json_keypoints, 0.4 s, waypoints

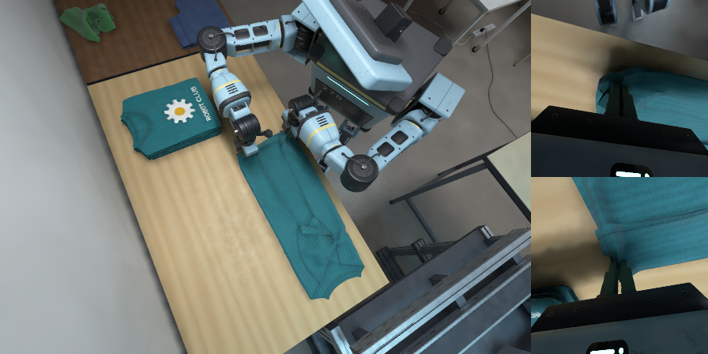R 467 -190 53, -1 0 -100, 43 90 0, 7. L 281 -98 52, 0 1 -100, 43 90 1, 3. Base. Camera 832 48 1005, -33 -11 -94, -60 79 12
{"right": {"points": [468.5, -190.4, 173.2, 461.1, -201.9, 53.2, 472.7, -177.8, 53.2]}, "left": {"points": [281.1, -98.4, 172.3, 286.1, -87.3, 52.4, 276.3, -107.9, 52.2]}, "base": [0.0, 0.0, 0.000]}

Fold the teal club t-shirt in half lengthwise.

{"right": {"points": [463.7, -196.1, 155.2, 457.6, -207.0, 35.1, 469.2, -183.1, 35.3]}, "left": {"points": [276.2, -106.2, 152.3, 281.5, -96.6, 32.4, 273.0, -114.7, 32.2]}, "base": [0.0, -0.5, 0.001]}
